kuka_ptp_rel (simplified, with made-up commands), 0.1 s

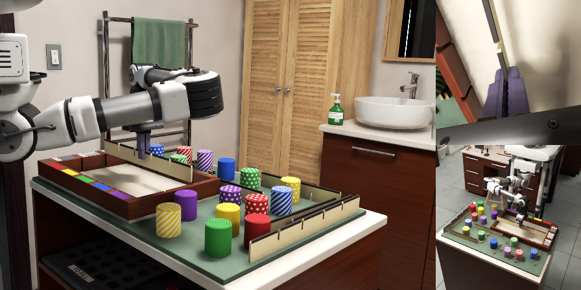R joints 35 100 -84 112 102 -92 -12, 657 171 102, 0 0 -100, -100 0 0, 3. Torso joints 622. Base. Camera -63 -834 405, 70 69 -22, 71 -71 3

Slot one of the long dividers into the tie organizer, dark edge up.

PTP_REL {A1 0.12, A2 -0.24, A3 -0.20, A4 0.20, A5 -0.29, A6 0.13, A7 0.04}
GRIP(0.0)
